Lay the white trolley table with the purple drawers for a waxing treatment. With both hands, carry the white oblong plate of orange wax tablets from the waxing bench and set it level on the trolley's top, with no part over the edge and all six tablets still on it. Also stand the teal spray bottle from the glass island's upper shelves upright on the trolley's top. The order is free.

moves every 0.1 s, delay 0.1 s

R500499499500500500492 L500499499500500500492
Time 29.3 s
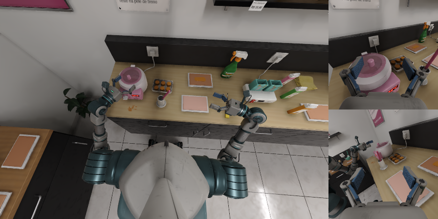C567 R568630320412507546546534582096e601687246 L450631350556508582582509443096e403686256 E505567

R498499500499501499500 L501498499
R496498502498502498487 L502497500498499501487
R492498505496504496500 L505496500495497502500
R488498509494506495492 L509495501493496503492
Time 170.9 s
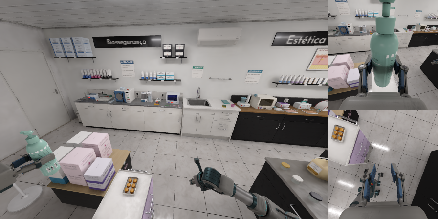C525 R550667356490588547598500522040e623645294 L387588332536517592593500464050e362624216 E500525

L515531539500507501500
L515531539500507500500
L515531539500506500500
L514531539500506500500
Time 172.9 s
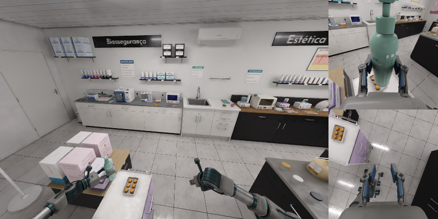C525 R550667355489588547598500522040e623644294 L408676376563517576577500437050e364642258 E500525

L507551486e507523502
L507550487
L507550487
L507550487
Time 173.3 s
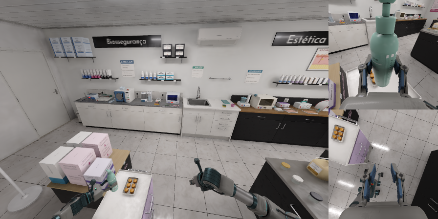C525 R550667355489588547598500522040e623645294 L411703370563517576577500436050e368656258 E500525

L507549488
L506549489
L504547492
L503545495
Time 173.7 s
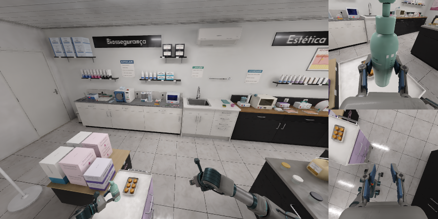C525 R550667355489588547598500522040e623645294 L413725366563517576577500436050e375670259 E500525

L502541498e522525515
L501538499
L501534499
L502527498499500501500
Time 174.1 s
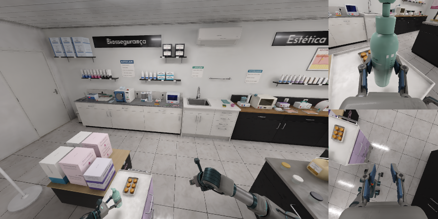C525 R550667355490588547598500522040e623645294 L413741366563517576577500436050e382677263 E500525

L502520499
L501512499
L501506499
hold
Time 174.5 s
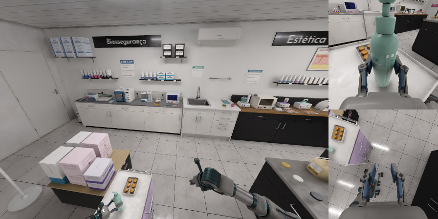C525 R550667355490588547598500522040e623644294 L413750366563518576577500436050e390684268 E500525

hold
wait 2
L501498499
L501499499
L501500499
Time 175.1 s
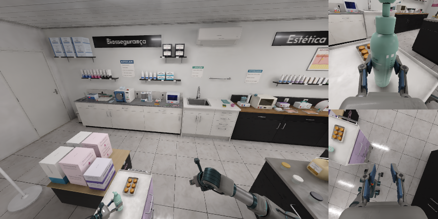C525 R550667355489588547598500522040e623644294 L413751366563518576577500436050e391684268 E500525

L501502499
L501503499
L501502498
L501502498
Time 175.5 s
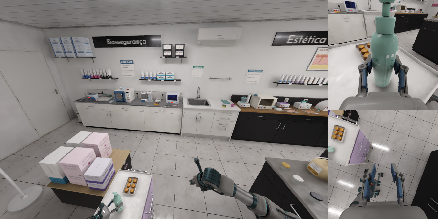C525 R550667355489588547598500522040e623645294 L413753366563518576577500436050e394686270 E500525

L501503499
L501503499
L501497498
hold
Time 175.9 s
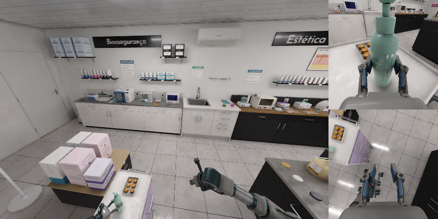C525 R550667355489587547598500522040e622645295 L413753367563517576577500436050e395686272 E500525

hold
hold
L501497498
hold
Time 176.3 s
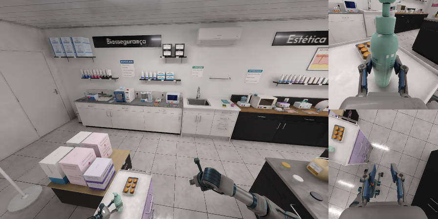C525 R550667355489588547598500522040e622645294 L413753366563518576577500436050e394686270 E500525

L501498499500500500528
hold
hold
hold
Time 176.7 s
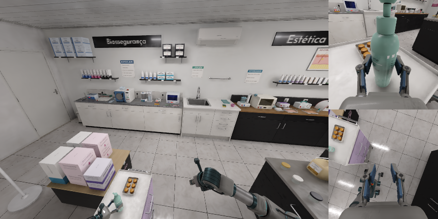C525 R550667355489588547598500522040e622645294 L413753366563518576577500436075e394686271 E500525

hold
hold
L500497497
L497496494
L492495489
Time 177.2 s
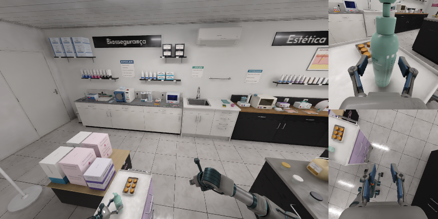C525 R550667355489588547598500522040e622645294 L413753366563518576577500436078e394686270 E500525

L487494483
L484493479
L482492476
L482487476
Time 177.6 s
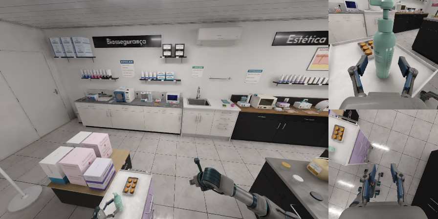C525 R550667355489588547598500522040e622645294 L407752359563518576577500436078e388684264 E500525

L481480475
L482475475
L482471476
L485472480
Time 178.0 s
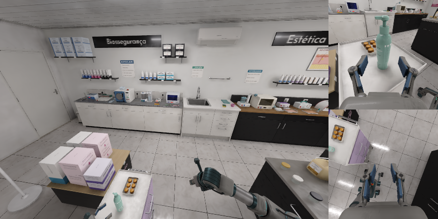C525 R550667355489588547598500522040e623645294 L399744349562518576577500437078e378676254 E500525

L490479486
L495487492
L499494496
hold
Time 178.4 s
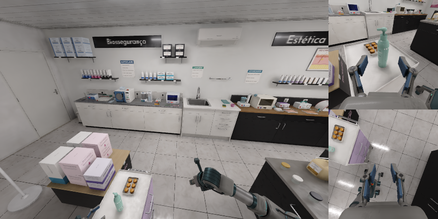C525 R550667355489588547598500522040e623645294 L394736343563518576577500436078e371668247 E500525

hold
hold
hold
hold
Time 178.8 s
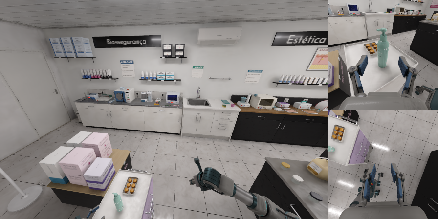C525 R550667355489588547598500522040e623645294 L394736343563518576577500436078e371668247 E500525

hold
hold
hold
hold
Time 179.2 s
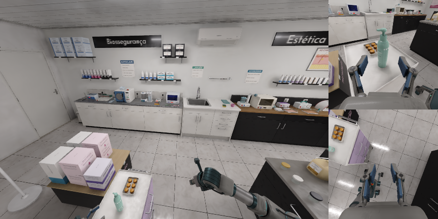C525 R550667355489588547598500522040e623645294 L394736343563518576577500436078e371668247 E500525

done
